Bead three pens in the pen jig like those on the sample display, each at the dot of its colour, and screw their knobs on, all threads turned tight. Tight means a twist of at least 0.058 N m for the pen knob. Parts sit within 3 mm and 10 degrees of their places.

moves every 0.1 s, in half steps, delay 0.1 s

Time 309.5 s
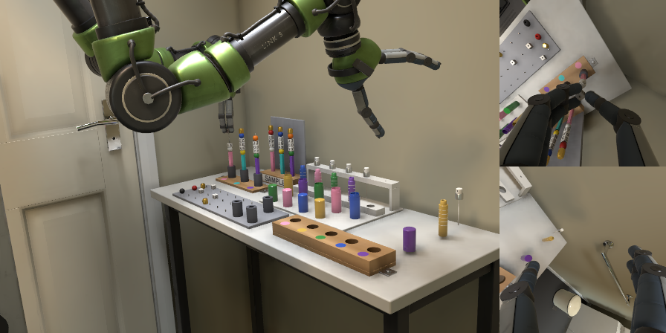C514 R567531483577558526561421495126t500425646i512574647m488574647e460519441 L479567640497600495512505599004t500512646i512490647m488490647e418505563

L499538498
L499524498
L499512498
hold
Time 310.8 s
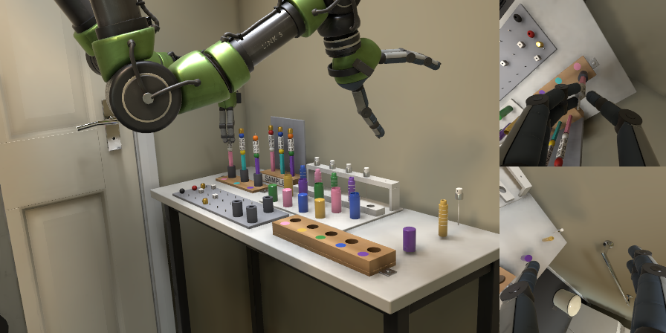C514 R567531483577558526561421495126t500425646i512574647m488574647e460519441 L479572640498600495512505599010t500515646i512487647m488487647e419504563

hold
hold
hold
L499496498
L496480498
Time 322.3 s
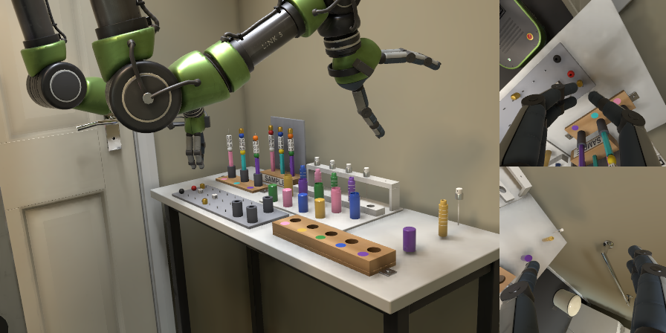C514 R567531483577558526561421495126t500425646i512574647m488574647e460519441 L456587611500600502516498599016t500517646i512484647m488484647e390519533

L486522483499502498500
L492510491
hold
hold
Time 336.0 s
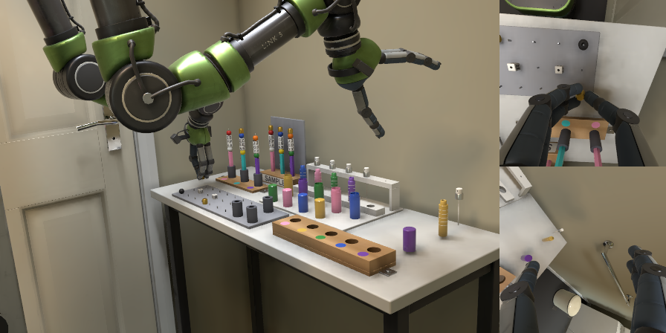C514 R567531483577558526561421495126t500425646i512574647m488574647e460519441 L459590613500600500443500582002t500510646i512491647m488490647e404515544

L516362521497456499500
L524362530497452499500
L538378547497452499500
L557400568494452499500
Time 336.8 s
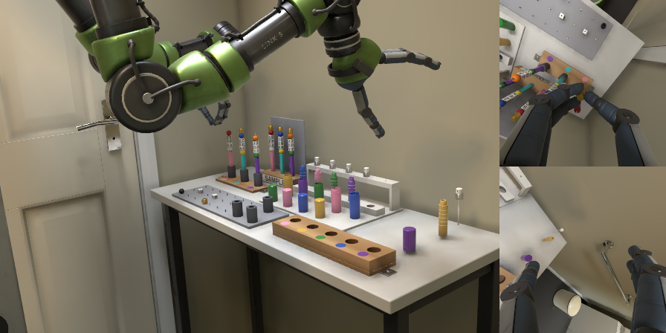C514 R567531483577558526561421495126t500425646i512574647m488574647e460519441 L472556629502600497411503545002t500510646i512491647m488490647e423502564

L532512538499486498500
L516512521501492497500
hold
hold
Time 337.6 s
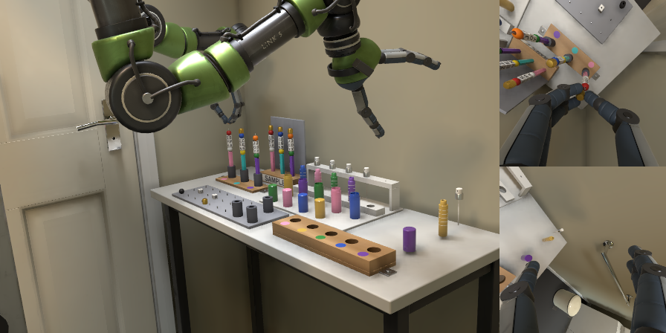C514 R567531483577558526561421495126t500425646i512574647m488574647e460519441 L480558639503600497406504535002t500510646i512491647m488490647e433489575

L496498498
L493506500501500502500
L491514501
L489518502504500502500
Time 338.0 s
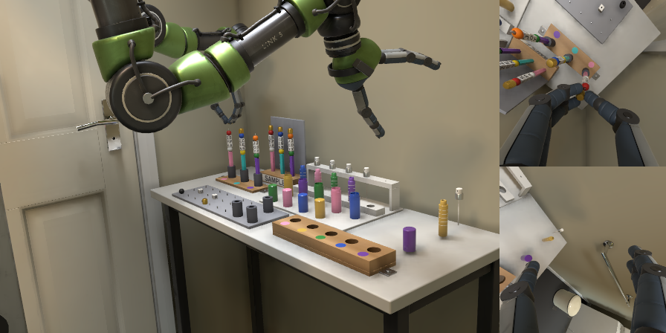C514 R567531483577558526561421495126t500425646i512574647m488574647e460519441 L480558639502600497406503535002t500510646i512492647m488490647e433489575

L491518501
L493514500
L493510500500502500500
L494504499500518500500
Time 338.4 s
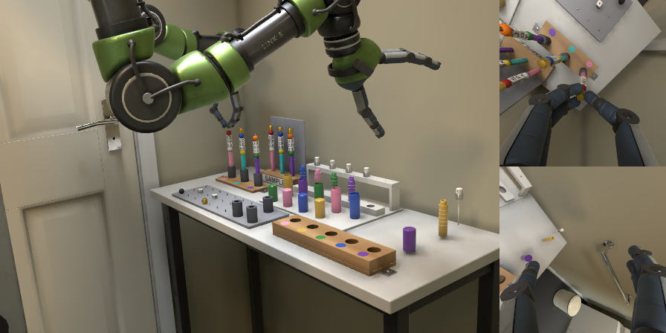C514 R567531483577558526561421495126t500425646i512574647m488574647e460519441 L479561639502600498406502535002t500510646i512492647m488490647e433489575

L497502499500542500500
L500500500500578500500
L501498502502608499500
L500498500502626499500
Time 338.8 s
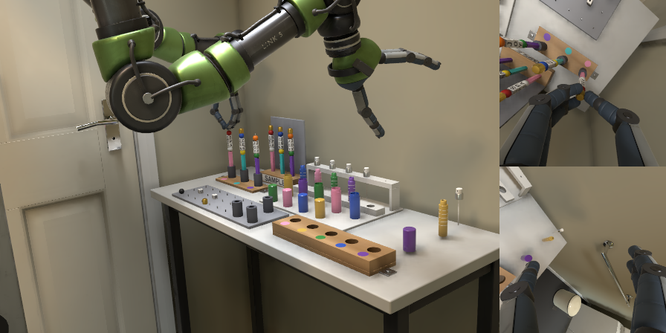C514 R567531483577558526561421495126t500425646i512574647m488574647e460519441 L479562640501600497419502558002t500510646i512492647m488490647e429495570

L500498500502634499500
L502498499503636501500
L502498499503638501500
L502498499503638501500
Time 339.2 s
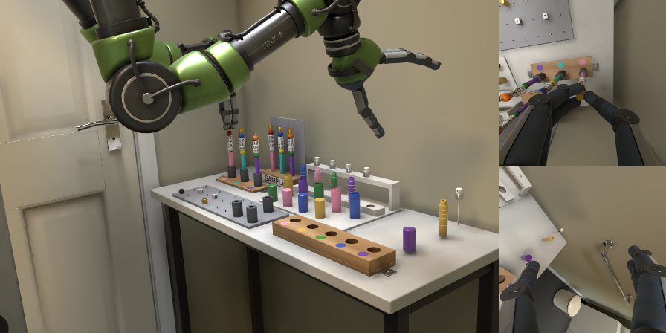C514 R567531483577558526561421495126t500425646i512574647m488574647e460519441 L479562640499600497480503598002t500510646i512492647m488490647e420504563

L502498499502632499500
L501498502502594499500
L498498501502552499500
L498498501502520499500
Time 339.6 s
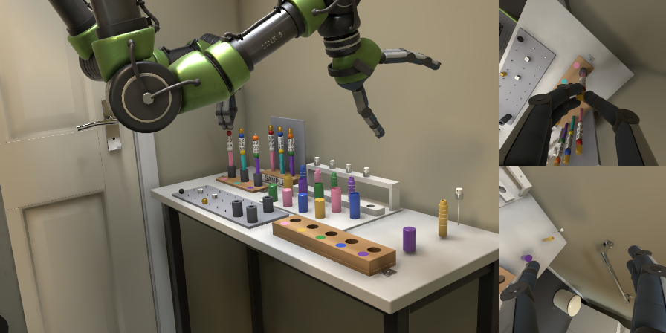C514 R567531483577558526561421495126t500425646i512574647m488574647e460519441 L480562640498600499545502589002t500510646i512492647m488490647e414507561

hold
hold
hold
L496500498502480499500t500497499i500503499m500503499
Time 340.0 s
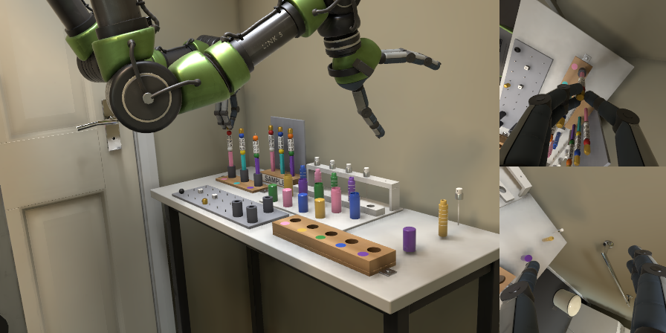C514 R567531483577558526561421495126t500425646i512574647m488574647e460519441 L480562640498600499549502587002t500510646i512492647m488490647e414507561

L496502498502456496500t500499500i500501500m500501500
L495504496502424496500t500502500i500498500m500499500
L495506496501398497500t500503500i500497500m500497500
L496504498502382499500t500504500i500495500m500496500
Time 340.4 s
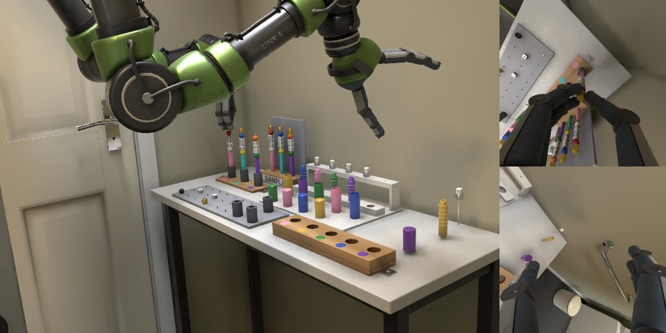C514 R567531483577558526561421495126t500425646i512574647m488574647e460519441 L479562639500600499517501598006t500512646i512490647m488488647e416507560

L496502501501374502500m500496500
L496498501503372501500t500502500i500496500m500498500
L497496499501370502500i500498500
L496496498501370502500
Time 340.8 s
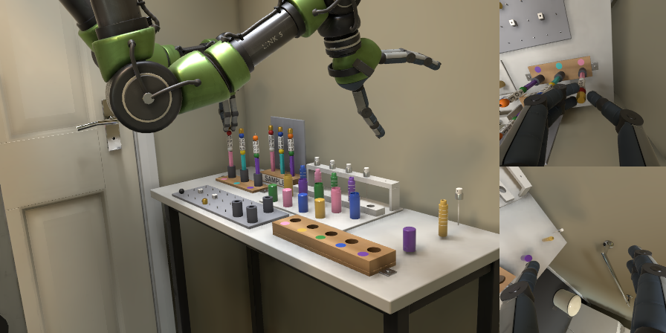C514 R567531483577558526561421495126t500425646i512574647m488574647e460519441 L479563639501600499457501590012t500515646i512486647m488485647e422503564

L496494498501370502500
L495496496501372502500
L495496496501378502500
L495496496501412502500
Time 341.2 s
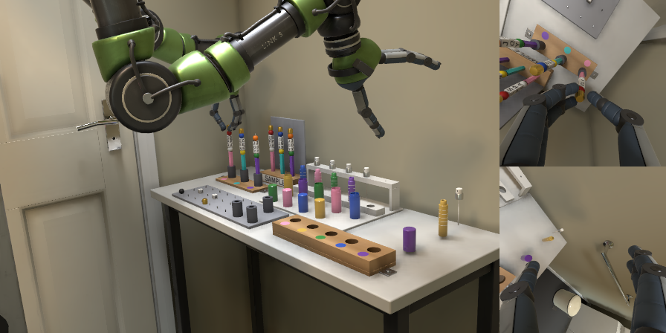C514 R567531483577558526561421495126t500425646i512574647m488574647e460519441 L479563639501600500408500539013t500515646i512486647m488485647e432492572

L495496496500450500500
hold
L496496498
hold
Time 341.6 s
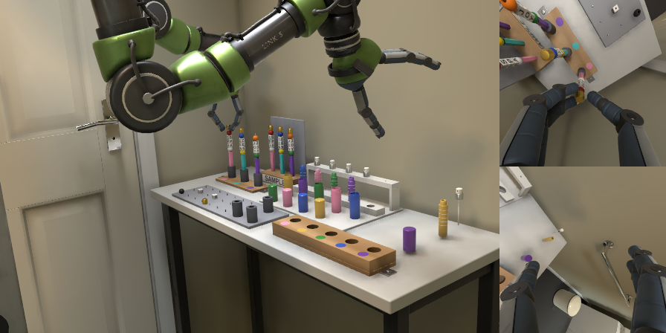C514 R567531483577558526561421495126t500425646i512574647m488574647e460519441 L478563639500600500400500509013t500515646i512486647m488485647e436483578

hold
hold
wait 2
L498498497500502500500t500495500i500505500m500505500
L498498497500504500500t500494500m500506500
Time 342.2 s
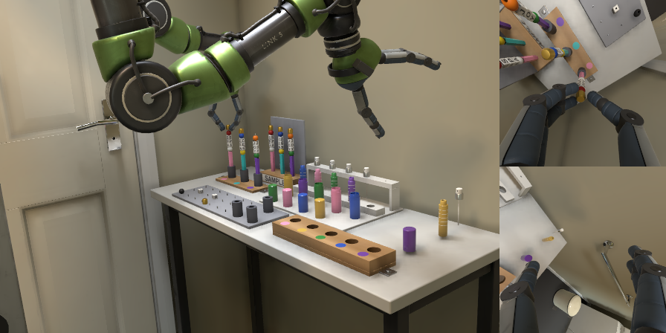C514 R567531483577558526561421495126t500425646i512574647m488574647e460519441 L478563639500600500400500509013t500515646i512486647m488485647e436483579

L498498497500506500500t500494500i500505500m500506500
L498498497500510500500t500499500i500506500m500506500
L499498498500532500500i500506499m500507499
L498498501500558500500t500496499i500502499m500503499
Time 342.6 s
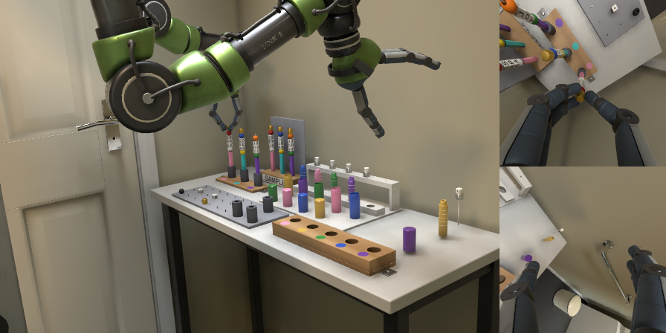C514 R567531483577558526561421495126t500425646i512574647m488574647e460519441 L479563639500600500401500512005t500511647i512490647m488490648e436484578

L498500501500596500500t500492497i500503498m500504498
L498498501500624500500t500488495i500505497m500506496
L500498500500642500500t500488495i500507497m500507496
L500498500503650501500t500490496i500508497
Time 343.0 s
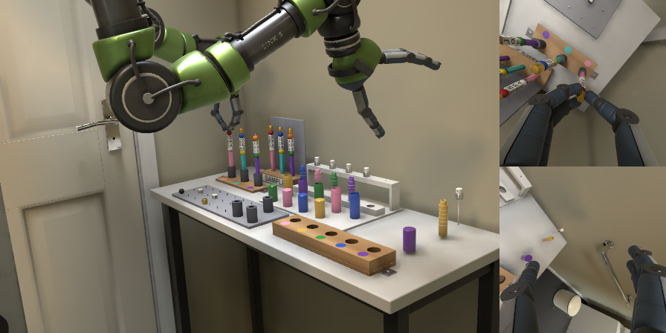C514 R567531483577558526561421495126t500425646i512574647m488574647e460519441 L479563639501600499421501562001t500510646i512491647m488492647e428496569

L500498500503652501500
L500498500503652501500
L500498500502648499500
L500498500503642498500
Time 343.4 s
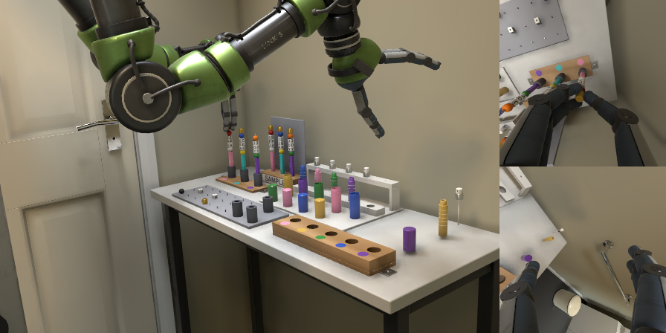C514 R567531483577558526561421495126t500425646i512574647m488574647e460519441 L480563639499600499494501600000t500509646i512490647m488493646e418506561

L500496500503604498500
L498496501503560498500
hold
Li500509496m500505498
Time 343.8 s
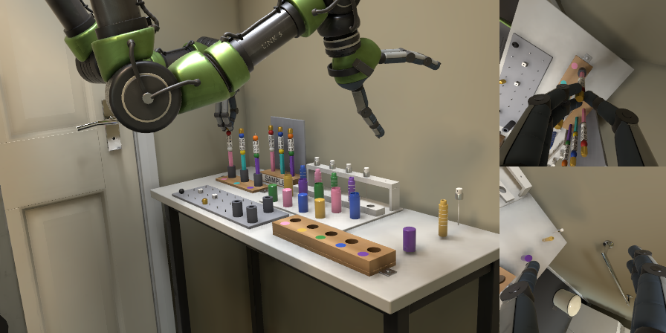C514 R567531483577558526561421495126t500425646i512574647m488574647e460519441 L480563640500600500548500588000t500509646i512490647m488493646e413508560

hold
hold
L497498499500480500500t500495498i500505498m500503499
L496498498500458500500t500499500i500501500m500501500
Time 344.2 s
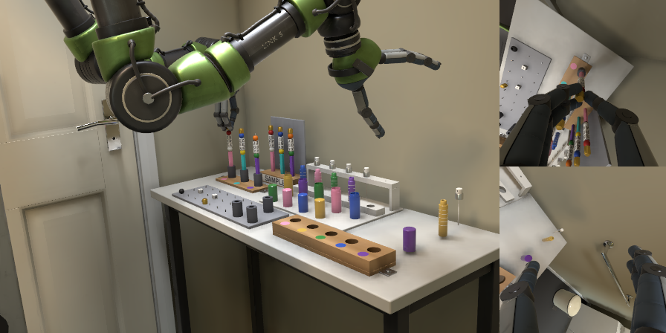C514 R567531483577558526561421495126t500425646i512574647m488574647e460519441 L480563640500600500549500587000t500509646i512491647m488493646e413508560

L496498498500424500500t500501500i500498500m500499500
L496498498500398500500t500502500i500497500m500497500
L496498498500380500500t500503500i500496500m500496500
L494498499500374500500t500505500i500495500m500495500
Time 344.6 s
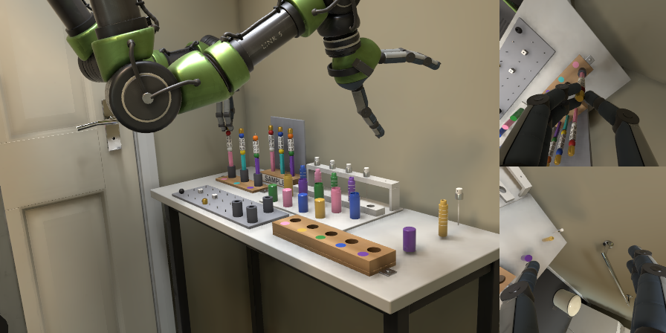C514 R567531483577558526561421495126t500425646i512574647m488574647e460519441 L479563639500600499517501598004t500511646i512489647m488491647e416507560

L496496501503372501500m500495500
L496496501501372502500i500499500m500497500
L497496499501370502500
L498496497500370500500
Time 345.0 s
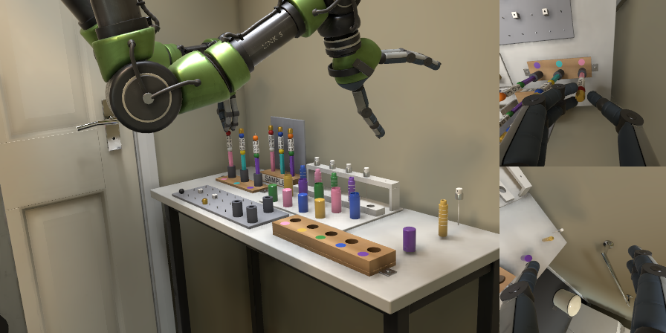C514 R567531483577558526561421495126t500425646i512574647m488574647e460519441 L479563639500600500441501581014t500516646i512485647m488486647e427498568

L497496495500370500500
L495496496501378502500
L495496496499412503500
hold
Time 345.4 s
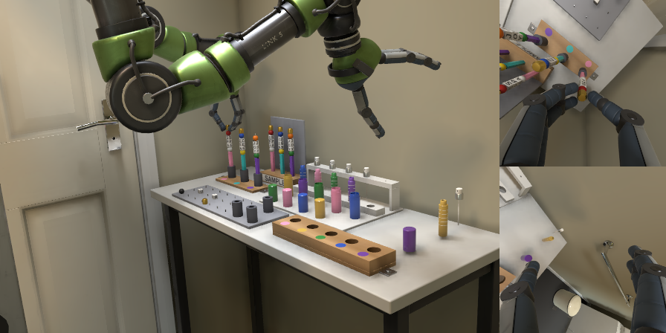C514 R567531483577558526561421495126t500425646i512574647m488574647e460519441 L479563639501600500403501523014t500516646i512485647m488486647e436485577

L496496498500482500500
L496496498
hold
hold
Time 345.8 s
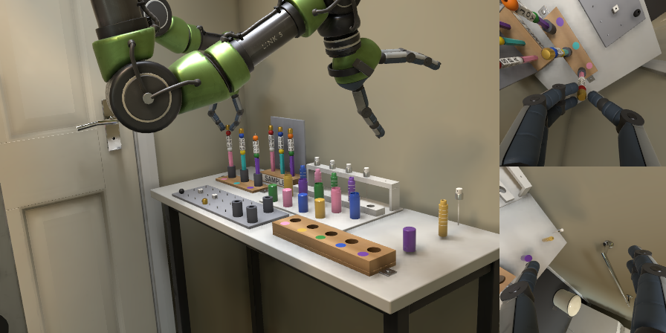C514 R567531483577558526561421495126t500425646i512574647m488574647e460519441 L478563639500600500400500509014t500516646i512485647m488486647e436483579

hold
L498498497500502500500t500493500i500506500m500505500
L497498495500504500500
L495498496500506500500t500493499i500506499m500505500
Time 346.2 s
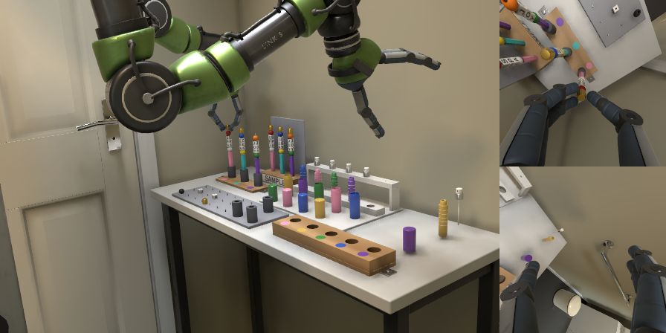C514 R567531483577558526561421495126t500425646i512574647m488574647e460519441 L478563639500600500400500510007t500512646i512488647m488488647e436483579

L496498498500510500500t500499499i500501499m500505500
L497498499500532500500i500501499m500505500
L498498501500560500500m500506499
L500498500500596500500t500494498i500505498m500502498
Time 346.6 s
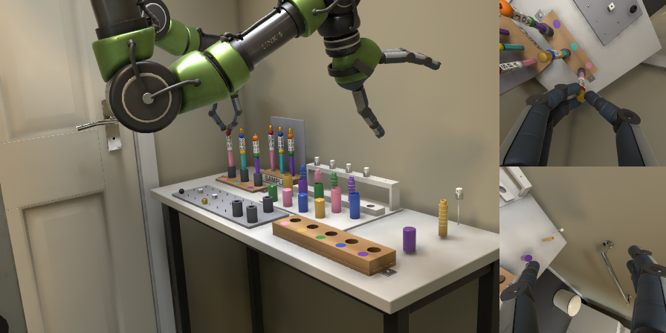C514 R567531483577558526561421495126t500425646i512574647m488574647e460519441 L478563639500600500403500524005t500512646i512488647m488493647e435487576

L501498502502624499500t500491497i500507498m500503498
L500498500502642499500t500491497
L500498500502648499500t500492497i500507497m500504498
L499498498503652501500i500509497m500505498
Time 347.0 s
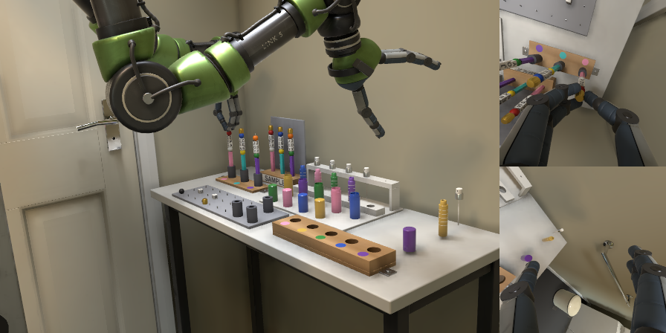C514 R567531483577558526561421495126t500425646i512574647m488574647e460519441 L479563639501600499436501577001t500509645i512489647m488493646e428497569

L500498500503652501500t500492497
L500498500503650501500
L500496500502642499500
L501496502503604498500i500509496
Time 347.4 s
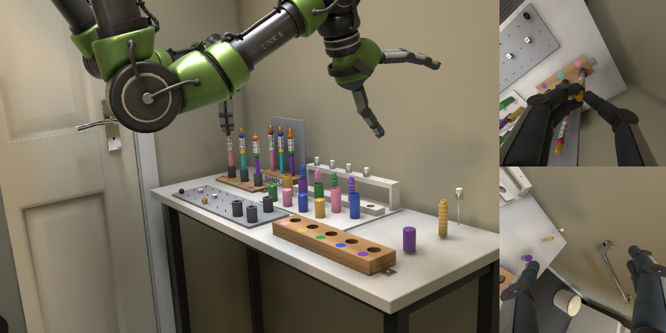C514 R567531483577558526561421495126t500425646i512574647m488574647e460519441 L479563639499600499525501597000t500509645i512489647m488494646e415507560

hold
hold
L497498499500506500500
hold
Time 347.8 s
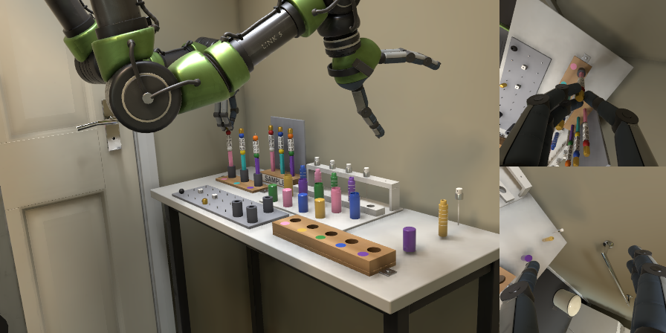C514 R567531483577558526561421495126t500425646i512574647m488574647e460519441 L480563640500600500548500587000t500509645i512489647m488494646e413508560

hold
hold
L496498498500480500500t500496498i500505498m500502499
L496498498499458498500t500499500i500501500m500501500
L496498498499424498500t500501500i500499500m500499500
